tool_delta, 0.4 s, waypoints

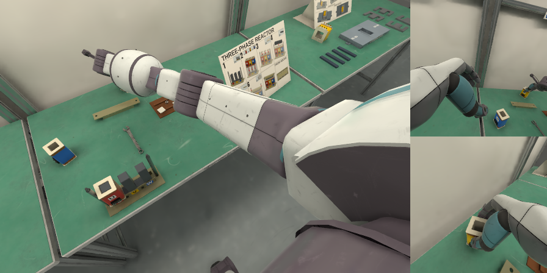R -406 664 797, -36 91 21, 51 0 86, 51, tips 21 23 153, 30 93 155, 6 94 155. L -683 400 197, 34 71 62, 72 23 -66, 71, tips 22 -12 153, 30 -104 155, 6 -104 155. Base. Camera 1501, 0 83 55, 100 0 0

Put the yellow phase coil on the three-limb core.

R504485455501500498485t502530492i499478495m500487497 L500500499500500500499t500500500m500500500 B500500500
